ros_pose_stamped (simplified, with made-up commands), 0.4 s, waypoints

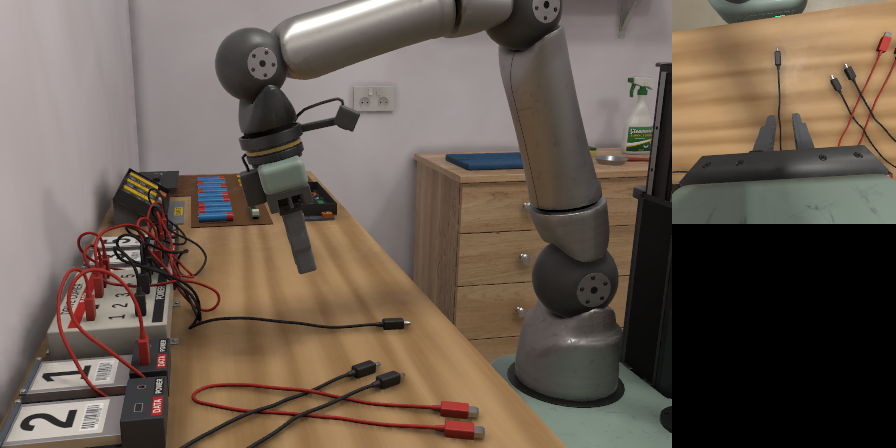R 442 106 97, -24 1 -97, 1 100 0, 24. Camera 538 867 335, -17 -95 -25, -99 17 0
pose: {position: {x: 0.4419, y: 0.1062, z: 0.0970}, orientation: {x: -0.004, y: -0.993, z: -0.003, w: 0.121}}
gripper: {position: 0.0238}

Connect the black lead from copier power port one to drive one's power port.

pose: {position: {x: 0.3622, y: 0.1021, z: 0.0438}, orientation: {x: -0.021, y: -0.932, z: -0.007, w: 0.361}}
